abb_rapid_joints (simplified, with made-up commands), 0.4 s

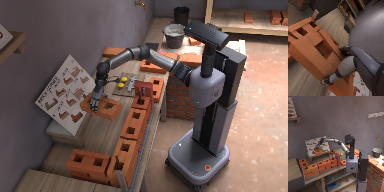R joints 138 47 48 66 -52 -63 -13, 599 -279 334, 0 0 -100, 93 37 0, 81, tips 13 -12 101, 18 99 98, 4 98 100, -10 99 98. Torso joints 679. Base. Camera 972 614 1344, -42 -55 -72, -75 65 -7
MoveAbsJ [137.7,46.5,47.9,65.9,-52.3,-63.1,-13.5], v10, fine, tool0;
g_MoveTo 80.6;
Set_thumb [12.9,-12.0,101.4];
Set_index [17.7,98.5,98.0];
Set_middle [4.1,97.8,100.1];
Set_ring [-10.2,98.6,97.5];
Set_torso [679.1];
Set_base [0.0,0.0,0.0];

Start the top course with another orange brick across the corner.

MoveAbsJ [139.1,47.3,47.7,66.9,-52.8,-63.5,-13.2], v600, fine, tool0;
Set_thumb [12.3,17.9,105.3];
Set_index [17.1,82.8,103.0];
Set_middle [4.0,88.0,101.8];
Set_ring [-9.2,93.8,99.2];
Set_base [73.2,68.5,10.5];
